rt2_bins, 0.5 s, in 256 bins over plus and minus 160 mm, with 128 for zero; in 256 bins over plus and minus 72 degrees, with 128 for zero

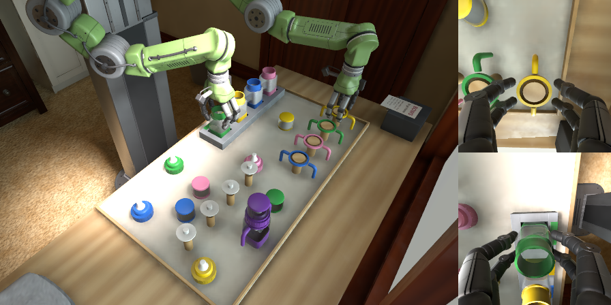R 358 -21 85, 0 0 -100, -100 0 0, 51, tips 18 -34 146, 18 33 147, -18 34 147, -18 -33 146. L 636 274 69, 0 0 -100, -2 100 0, 61, tips 18 39 146, 18 -39 146, -18 -38 146, -18 38 146. Base. Camera 883 -626 760, -43 54 -72, 78 62 0

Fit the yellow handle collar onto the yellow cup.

0 128 128 127 128 128 128 179 128 120 130 128 139 131 128 139 131 128 117 131 128 128 128 128 128 128 167 128 120 128 128 136 128 128 136 128 128 120 128 128 128 128
